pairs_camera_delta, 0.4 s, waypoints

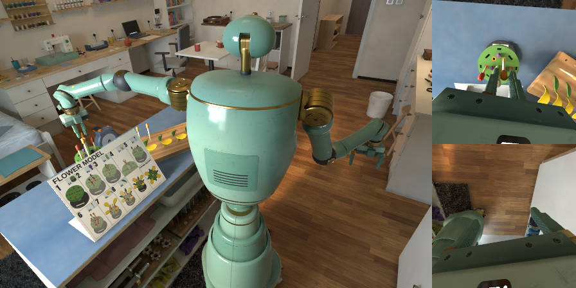R 730 99 1253, 6 82 57, 95 12 -28, 110. L -667 -51 1264, 5 82 57, 68 -45 58, 23. Base. Camera 876, -5 -82 -57

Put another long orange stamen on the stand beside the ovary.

R: position x=+0 y=+0 z=+0 rotation rx=-0.4 ry=-0.1 rz=+0.0 | L: position x=-1 y=-7 z=-6 rotation rx=-0.5 ry=+0.6 rz=+0.2 grip=+5 | base forward=+0 left=+0 turn_left=+0.0
